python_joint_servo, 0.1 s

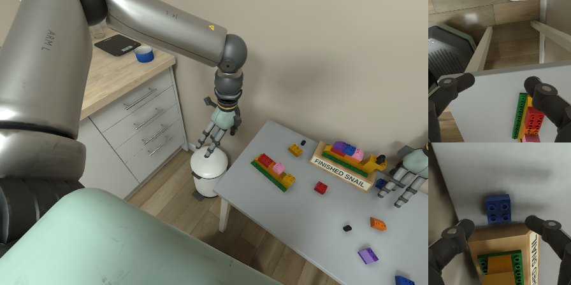R joints 101 37 -128 62 -67 24 -48, 628 -400 57, -4 2 -100, -96 27 4, 54, tips 0 -36 145, 23 102 129, 0 35 146, -23 102 129. L joints 116 30 -125 108 -63 15 -40, 512 168 118, 0 -1 -100, 91 -41 0, 53, tips 0 36 145, 23 -102 129, 0 -34 146, -23 -103 129. Torso joints 686. Base. Camera 123 31 625, 55 26 -80, 42 -91 0
right.servo_j([1.764, 0.648, -2.232, 1.079, -1.176, 0.417, -0.844])
right.gripper.move(0.054)
right.move_thumb(0.000, -0.036, 0.145)
right.move_index(0.023, 0.102, 0.129)
right.move_middle(0.000, 0.035, 0.146)
right.move_ring(-0.023, 0.102, 0.129)
left.servo_j([2.025, 0.529, -2.185, 1.884, -1.094, 0.257, -0.700])
left.gripper.move(0.053)
left.move_thumb(0.000, 0.036, 0.145)
left.move_index(0.023, -0.102, 0.129)
left.move_middle(0.000, -0.034, 0.146)
left.move_ring(-0.023, -0.103, 0.129)
torso.move(0.686)
base.move(0.000, 0.000, 0.000)

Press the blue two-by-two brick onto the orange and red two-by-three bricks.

right.servo_j([1.765, 0.649, -2.232, 1.082, -1.176, 0.416, -0.842])
right.move_thumb(0.000, -0.036, 0.144)
right.move_index(0.023, 0.102, 0.130)
right.move_middle(0.000, 0.035, 0.147)
left.gripper.move(0.054)
left.move_thumb(0.000, 0.037, 0.145)
left.move_index(0.023, -0.102, 0.130)
left.move_middle(0.000, -0.035, 0.146)
